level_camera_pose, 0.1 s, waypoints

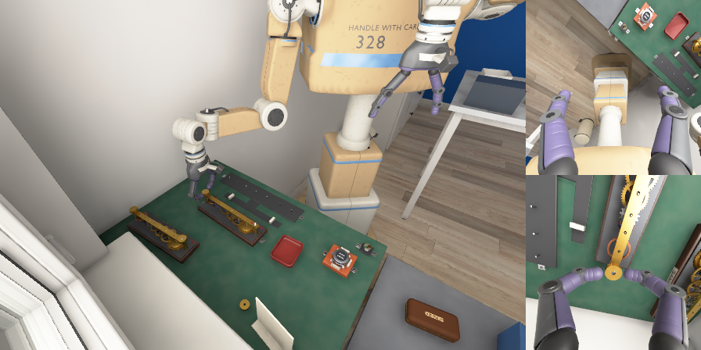R -202 558 579, 1 100 1, -41 1 -91, 27, tips 0 -22 130, 0 21 131. L 326 258 534, 0 100 0, -100 0 -5, 126, tips 0 75 146, 0 -74 147. Base. Camera 1448, -2 64 77, 100 2 0
R449639395501600501459501409027t500500500i500500500 L582564384500600500400500495126t500500500i500500500 B500500500

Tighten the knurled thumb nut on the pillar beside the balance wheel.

R449639394501600500543500410026t500501500
